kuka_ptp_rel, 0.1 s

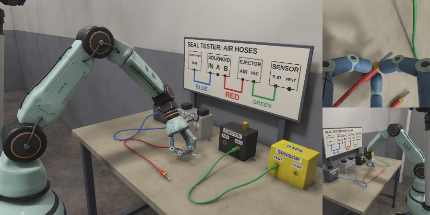R joints 5 26 100 132 -48 -6, 493 -186 888, 5 -57 -82, -82 -50 30, 13, tips 0 -16 132, 12 7 132, -12 7 132. Torso joints 196. Base. Camera -160 -843 1388, 59 75 -32, 79 -62 0

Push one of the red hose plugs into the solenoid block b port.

PTP_REL {A1 -0.01, A2 -0.10, A3 -0.04, A4 0.09, A5 -0.10, A6 -0.13}
GRIP(0.0)
